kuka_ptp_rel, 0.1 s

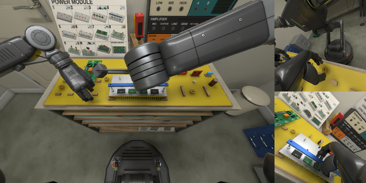R joints 135 18 -103 126 76 -81 110, 419 -2 97, 3 -1 -100, 100 0 3, 9, tips 15 34 124, 24 58 125, 6 58 125, -10 43 56, -22 42 51. L joints 105 61 -86 107 130 -93 -86, 389 234 55, 0 0 -100, 71 70 0, 33, tips 15 -23 124, 24 -70 125, 6 -72 125, -10 -40 65, -21 -39 59. Torso joints 150. Base. Head 0 45. Camera 179 2 411, 54 0 -84, 0 -100 0

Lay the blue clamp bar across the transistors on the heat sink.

R: PTP_REL {A1 -0.25, A2 -0.27, A3 -0.28, A4 0.09, A5 -0.44, A6 -0.08, A7 0.44}
R: GRIP(0.0)
L: GRIP(32.3)
L: SET_ring({ring_x -0.1, ring_y 0.1, ring_z 0.9})
L: SET_little({little_x 0.0, little_y 0.0, little_z 1.0})
